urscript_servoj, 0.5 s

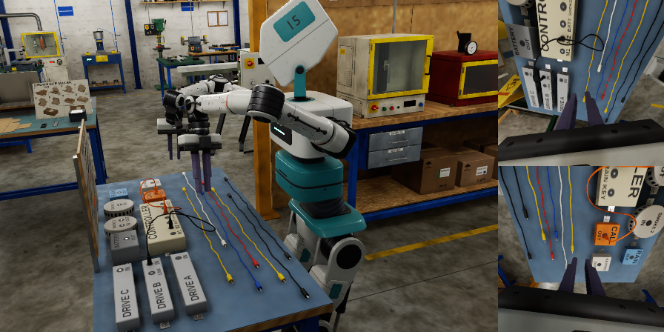R joints 114 47 -107 97 92 -100 -38, 485 -325 185, 4 -29 -95, 99 -8 7, 20. L joints 122 19 -110 94 109 -97 -4, 457 141 218, 7 33 -94, -94 -30 -17, 20. Torso joints 383. Base. Camera 659 1348 720, -26 -90 -34, -95 29 -4
servoj([1.9833, 0.8274, -1.8653, 1.6977, 1.6105, -1.7442, -0.6691]) # right
rq_move(216) # right
servoj([2.1322, 0.3271, -1.9245, 1.6337, 1.9036, -1.6892, -0.0670]) # left
rq_move(215) # left
set_torso([0.383])
set_base([0.000, 0.000, 0.0000])

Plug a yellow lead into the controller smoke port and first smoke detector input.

servoj([1.8339, 0.5610, -2.0429, 1.7752, 1.4375, -1.8263, -0.4176]) # right
rq_move(217) # right
servoj([1.9837, 0.2746, -2.1519, 1.7002, 1.7345, -1.7555, -0.2344]) # left
set_torso([0.382])
set_base([0.000, 0.000, -0.0002])
